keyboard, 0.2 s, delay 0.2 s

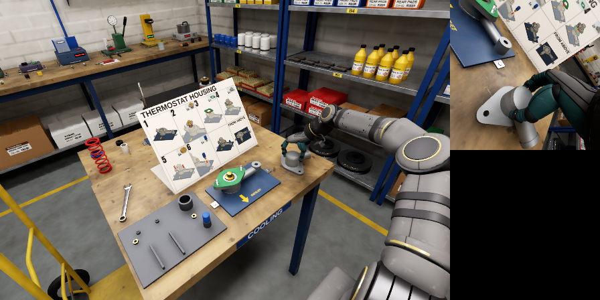R 221 548 688, 0 100 0, -81 0 58, 44, tips 13 11 105, 18 67 105, 4 67 105. Base. Camera 583, -4 59 81, 100 6 0

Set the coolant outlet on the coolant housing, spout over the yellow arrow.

> a21 r25 s10 e5 x15
